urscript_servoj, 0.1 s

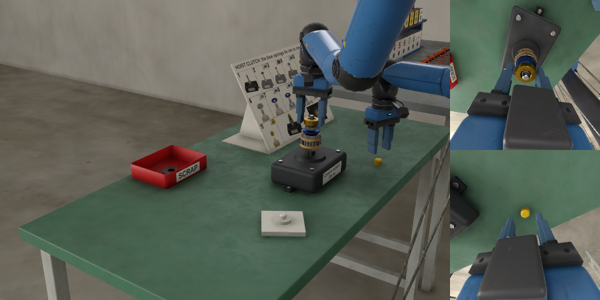R joints 1 15 70 0 -85 -1, 520 -224 56, 0 0 -100, 0 -100 0, 45. L joints -24 29 68 0 -98 -34, 564 1 169, 0 0 -100, -85 -53 0, 48. Torso joints 842. Base. Camera -528 917 650, 80 -47 -37, -51 -86 -1
servoj([0.0191, 0.2539, 1.2267, -0.0020, -1.4812, -0.0223]) # right
rq_move(132) # right
servoj([-0.4186, 0.5099, 1.1919, -0.0040, -1.7021, -0.5939]) # left
rq_move(124) # left
set_torso([0.842])
set_base([0.000, 0.000, 0.0000])

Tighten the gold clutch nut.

servoj([-0.4146, 0.5090, 1.1938, 0.0048, -1.7015, -0.1252]) # left
set_base([0.000, 0.000, 0.0001])
